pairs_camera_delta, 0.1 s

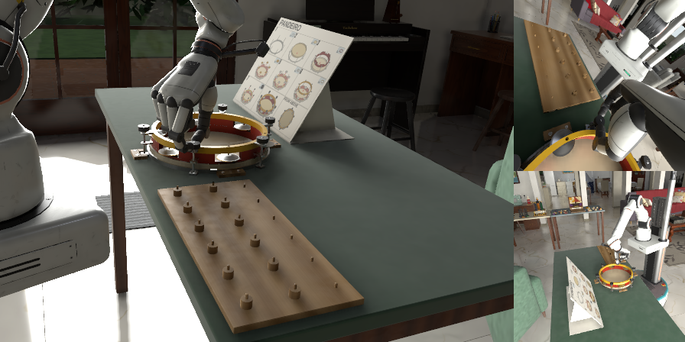R -134 -44 1060, -5 93 37, -47 31 -83, 7, tips 18 46 153, 26 85 155, 9 64 89, -14 60 80, -31 59 72. Base. Camera 426, 6 -92 -38

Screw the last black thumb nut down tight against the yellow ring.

position x=+1 y=-1 z=+3 rotation rx=-1.0 ry=+18.2 rz=+8.2 grip=-7 thumb thumb_x=+10 thumb_y=+16 thumb_z=-7 index index_x=+2 index_y=-16 index_z=-7 middle middle_x=+0 middle_y=+0 middle_z=+0 ring ring_x=+0 ring_y=+0 ring_z=+0 little little_x=+1 little_y=+0 little_z=+1 | base forward=+0 left=+0 turn_left=+0.1
